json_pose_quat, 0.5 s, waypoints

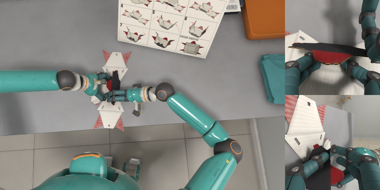R 407 -12 889, -8 88 -47, -5 47 88, 14, tips 0 -16 145, 12 15 146, -12 15 146. L 463 15 840, 14 -52 -84, -99 -10 -10, 35, tips 0 24 144, 12 -24 145, -12 -31 145. Base. Camera 242 -149 1772, 21 2 -98, 8 -100 0
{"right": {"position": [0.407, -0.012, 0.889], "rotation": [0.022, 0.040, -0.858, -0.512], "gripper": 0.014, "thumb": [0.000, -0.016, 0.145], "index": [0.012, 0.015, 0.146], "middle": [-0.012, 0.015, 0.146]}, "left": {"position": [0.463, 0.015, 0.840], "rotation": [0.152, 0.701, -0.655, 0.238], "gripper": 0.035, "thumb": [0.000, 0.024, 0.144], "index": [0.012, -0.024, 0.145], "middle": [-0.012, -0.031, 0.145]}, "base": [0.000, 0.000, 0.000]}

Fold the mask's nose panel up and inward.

{"right": {"position": [0.411, -0.047, 0.895], "rotation": [0.019, 0.041, -0.891, -0.451], "gripper": 0.015, "thumb": [0.000, -0.017, 0.146]}, "left": {"position": [0.459, 0.017, 0.831], "rotation": [0.156, 0.704, -0.653, 0.229], "gripper": 0.040, "thumb": [0.000, 0.029, 0.145], "index": [0.012, -0.027, 0.146], "middle": [-0.012, -0.028, 0.146]}}
